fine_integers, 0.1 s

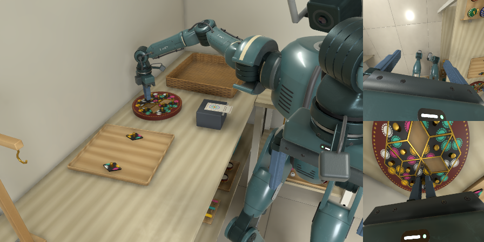R 56 -751 71, 0 0 -100, 32 95 0, 11. L 516 152 426, 0 0 -100, 0 -100 0, 110. Base. Camera 832 207 749, -60 -57 -56, -67 74 -4
5649,-75091,7132,5066,31001,-18,1065,51561,15219,42607,-31416,-16,-15,11000,0,0,0

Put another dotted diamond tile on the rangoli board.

5562,-75142,6232,4930,31023,-18,0,51584,15214,42602,-31413,-15,-16,11000,7,-7,3
